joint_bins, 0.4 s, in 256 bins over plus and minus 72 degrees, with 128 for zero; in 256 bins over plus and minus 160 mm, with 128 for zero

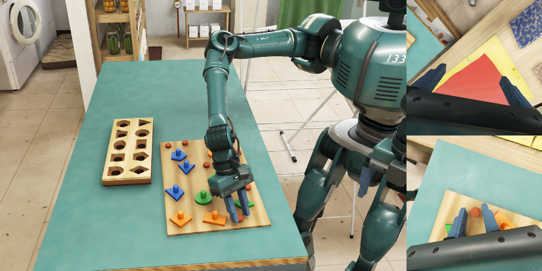R joints 96 25 -122 79 -56 44 -50, 536 -72 30, 3 42 -91, 100 -8 0, 30. L joints 103 49 -88 94 -80 101 -134, 480 254 240, 0 0 -100, 0 100 0, 110. Torso joints 441. Base. Camera 1133 421 755, -58 -62 -53, -73 69 0

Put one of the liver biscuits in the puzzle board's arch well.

128 128 128 128 128 128 129 61 128 128 128 128 128 128 128 255 128 128 128 128
